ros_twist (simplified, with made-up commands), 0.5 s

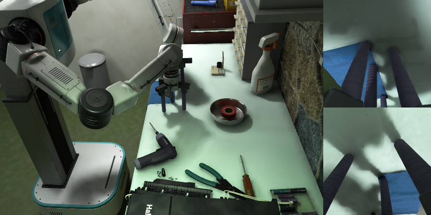R 590 -88 15, 0 -3 -100, -76 -65 2, 85. L 596 110 14, 2 0 -100, 100 0 2, 42. Camera 690 -1130 808, -12 79 -61, 99 9 -7

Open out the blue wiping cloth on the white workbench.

right_twist: {linear: {x: 0.142, y: 0.037, z: 0.000}, angular: {x: 0.00, y: 0.00, z: 0.00}}
right_gripper: {position: 0.085}
left_twist: {linear: {x: 0.142, y: 0.040, z: -0.002}, angular: {x: 0.00, y: 0.00, z: 0.00}}
left_gripper: {position: 0.042}
